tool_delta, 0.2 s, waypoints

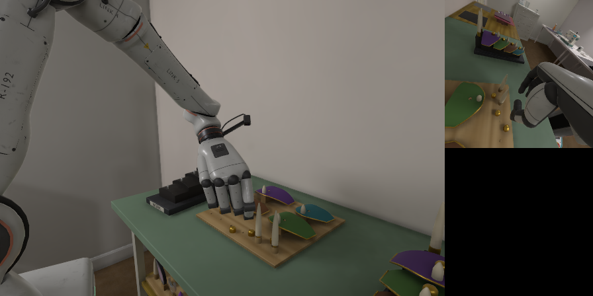R 46 292 565, 21 98 -1, 21 -5 -98, 9, tips 24 45 153, 25 88 155, 9 61 103, -14 57 92, -30 56 83. Camera 379, 0 22 98, 100 1 0

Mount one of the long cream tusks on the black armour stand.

R500498515500499499501t500499501i500501501m500500502r500500502l500500502
